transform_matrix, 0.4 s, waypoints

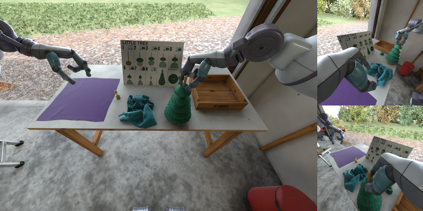R 582 -113 255, -24 44 -86, 87 49 1, 14, tips 23 33 153, 23 80 155, 9 56 79. L 628 355 259, -42 -48 -77, -75 66 1, 31, tips 21 -22 153, 22 -94 155, 9 -54 93. Base. Head 0 52. Camera 218 0 565, 62 0 -78, 0 -100 0
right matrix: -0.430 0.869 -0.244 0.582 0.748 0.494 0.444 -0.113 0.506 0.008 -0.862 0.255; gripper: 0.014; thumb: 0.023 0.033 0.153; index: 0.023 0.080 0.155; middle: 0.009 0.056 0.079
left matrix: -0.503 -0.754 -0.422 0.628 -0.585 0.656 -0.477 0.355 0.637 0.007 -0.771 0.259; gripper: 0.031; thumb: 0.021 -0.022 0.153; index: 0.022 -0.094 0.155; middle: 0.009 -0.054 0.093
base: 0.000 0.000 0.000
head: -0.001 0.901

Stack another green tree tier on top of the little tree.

right matrix: -0.430 0.870 -0.242 0.582 0.749 0.493 0.443 -0.113 0.505 0.009 -0.863 0.247; gripper: 0.015; thumb: 0.022 0.032 0.153; index: 0.023 0.081 0.155
left matrix: -0.503 -0.754 -0.422 0.628 -0.584 0.656 -0.477 0.355 0.637 0.007 -0.771 0.259; thumb: 0.022 -0.022 0.153; index: 0.021 -0.094 0.154
